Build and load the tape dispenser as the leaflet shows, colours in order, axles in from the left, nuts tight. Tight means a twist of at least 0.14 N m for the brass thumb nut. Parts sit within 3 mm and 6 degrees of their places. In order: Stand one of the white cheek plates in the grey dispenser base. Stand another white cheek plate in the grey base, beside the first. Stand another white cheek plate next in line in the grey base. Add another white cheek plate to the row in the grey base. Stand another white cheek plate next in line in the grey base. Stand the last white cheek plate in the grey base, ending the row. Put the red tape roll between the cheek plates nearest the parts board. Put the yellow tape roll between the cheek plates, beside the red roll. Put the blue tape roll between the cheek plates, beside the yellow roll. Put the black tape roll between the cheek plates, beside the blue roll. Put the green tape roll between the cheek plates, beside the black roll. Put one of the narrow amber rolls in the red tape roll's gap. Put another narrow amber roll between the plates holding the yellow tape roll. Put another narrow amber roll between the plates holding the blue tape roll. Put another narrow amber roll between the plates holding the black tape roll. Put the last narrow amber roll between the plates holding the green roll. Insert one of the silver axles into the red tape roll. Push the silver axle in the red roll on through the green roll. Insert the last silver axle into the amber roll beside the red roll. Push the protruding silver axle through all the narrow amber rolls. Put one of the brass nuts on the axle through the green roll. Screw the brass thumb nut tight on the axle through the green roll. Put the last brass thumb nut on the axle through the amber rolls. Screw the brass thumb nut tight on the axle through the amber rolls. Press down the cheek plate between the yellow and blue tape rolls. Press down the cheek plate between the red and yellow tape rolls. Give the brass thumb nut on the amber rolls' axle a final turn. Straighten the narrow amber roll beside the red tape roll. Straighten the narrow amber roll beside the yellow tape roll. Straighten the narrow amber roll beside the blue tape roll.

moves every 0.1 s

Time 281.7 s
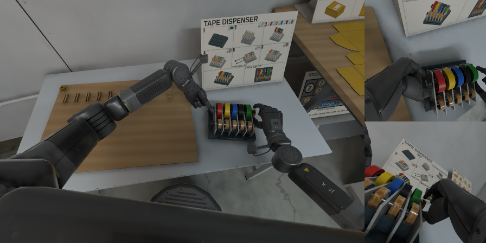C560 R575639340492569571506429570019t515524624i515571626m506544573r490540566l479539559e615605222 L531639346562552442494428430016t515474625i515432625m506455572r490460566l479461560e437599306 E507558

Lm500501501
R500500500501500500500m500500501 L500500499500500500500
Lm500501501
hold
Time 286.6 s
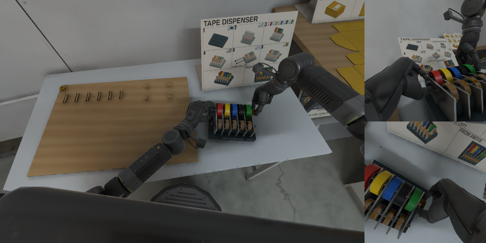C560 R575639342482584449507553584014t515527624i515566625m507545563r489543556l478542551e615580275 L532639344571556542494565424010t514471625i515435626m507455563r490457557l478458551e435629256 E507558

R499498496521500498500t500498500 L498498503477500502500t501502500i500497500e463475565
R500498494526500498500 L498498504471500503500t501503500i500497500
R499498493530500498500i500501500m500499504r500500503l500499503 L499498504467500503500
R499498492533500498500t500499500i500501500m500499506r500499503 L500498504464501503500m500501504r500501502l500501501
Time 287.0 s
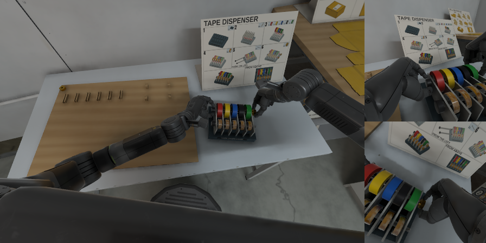C560 R576639341485597481508520598016t515525624i515568625m507545564r490542556l478542551e624581260 L531639345569570518494531405015t515474625i515432626m507455563r490457556l478458551e424618280 E507558

R499499492533500498500t500499500i500501500m500500506r500498507l501498506 L500498504462501503500m500502507r500503504l501503503e498464551
R499500493532500498500i500501500m500500502r500499503l501499503 L499499504464501503500i500501500m500502508r500501503l501503504
R498501494530500498500m500500502r500500502l500500503 L498499505467500503500m500502504r500503504l501501505e509477530
R498501494528500498500m499500502r500500502l500500502e499518467 L499499505468501503500m500500502r500502504e514483523
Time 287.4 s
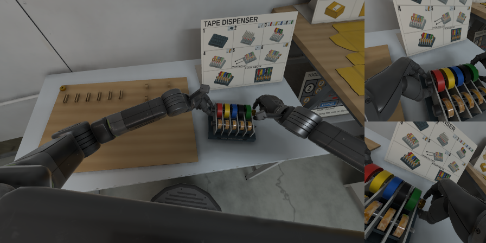C560 R576639340488596526508475596018t515524624i515570626m507544569r490541562l478540556e628585243 L531640345566573481493481402014t515474625i515432626m507458570r490459561l478461555e425606297 E507558

R499501495527500498500e493523468 L500499504469501502500m500500502l500500503e517485521
R498502496527500498500m500500502e483535463 L501500503470500502500r500500502e518486518
R498503496527500499500m500500502r500500502l501500501e469549455 L500501503471500502500m500500502r500500502
R500503496523501499500m500500502l501500501e460551455 L500500502476500502500m499499502l501500501
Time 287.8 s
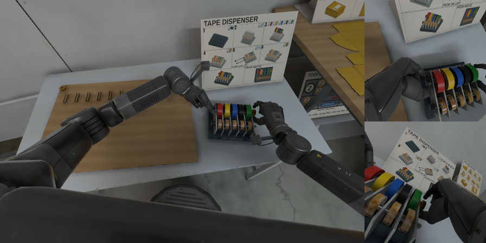C560 R574638340489579560506440580018t515524624i515570626m506544571r490541564l478540558e622598228 L531640346563560451494441419014t515474625i515432626m507458572r490461564l478461558e433601305 E507558

R502505496516502498500m500500502r500500502e460542464 L499500502482500501500r500499501
R502504498509502498500m500500502l500499501e472525479 L499499501490500500500r500499501
Re487511492 Lm500499501
Rm500500501
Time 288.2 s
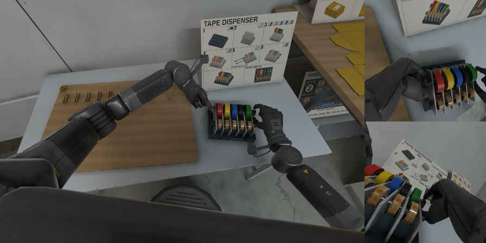C560 R575639340492569572505428570018t515524624i515570626m506544574r490541566l478539560e611609218 L531639346563551442494428431014t515474625i515432626m506457574r490460566l479461559e437599307 E507558

hold
R500499500
Rt500501500i500497500 Lt500497500i500505500
Rt500504500i500494500 L499500499t500494500i500507500
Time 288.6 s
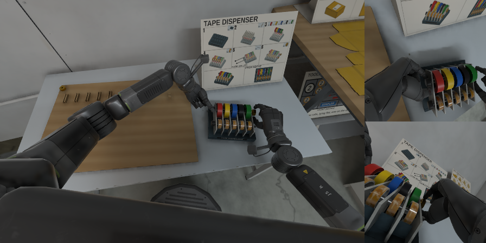C560 R575639340492569572506428570016t515525624i515569626m506544574r490541566l478539560e611609218 L531639346563552442494428430012t515473625i515434626m506457574r490460566l479461559e437599307 E507558

L499501498500501501500i500507500
R499499500501500500500t500504500i500494500 Lt500495500i500506500
R499499500500500500500t500504500i500499499 L499500499501500500500t500497499i501507498
R499498501495500501500t501503499i501494498 L499499499506500499500t501491497i502512496m500500498r500499498l500500499
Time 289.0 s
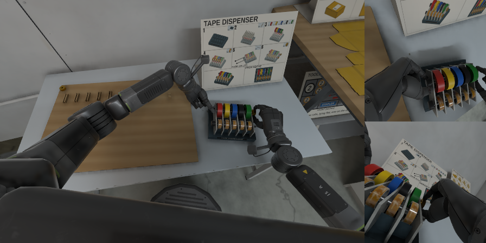C560 R575639340492570571506429570012t515528624i515567626m506544574r490541566l478539560e610609218 L531640346562553442494429429009t515471625i515438626m506456574r490460566l479461559e437599307 E507558

R499497502489500501500t501508498i502488497m500500498r500500498l501501498 L499499498512500499500t501485495i503516494m500500497r500500497l500500497
R499496503483500501500t501513496i502484495m500500497r500500497e536462535 L499498497520500499500t501484495m500500497
R499497503477500502500t501514496i502486496m500500497l501501497 L499498496526500498500m500500497r500500497
R500498504473500502500t502515496m500500497r500500497 L499497496529500497500t501485496m500500497r500500497l501499498
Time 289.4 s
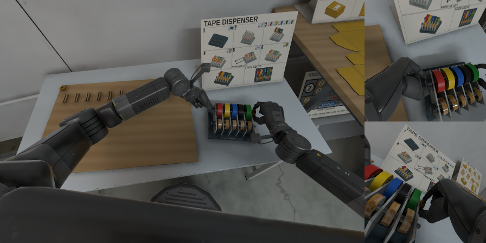C560 R575639340490585551508449586011t515528624i515563625m507544571r490541563l479540557e623596230 L531640345563567460493454412008t515470624i516439626m506456571r490460562l479460556e431601304 E507558

R500498504471500502500m500500497r500500497l501500498 L499498495530500497500m500500497l501499498
R500498504470500502500m500500497l500500498 L499498495532500497500m500500497r500500497l500499498
R500498504469500502500m500500497r500500497l500500498 L499499495533500497500
R500499505467500503500 L499499494535500497500m500500497r500499497l500500498
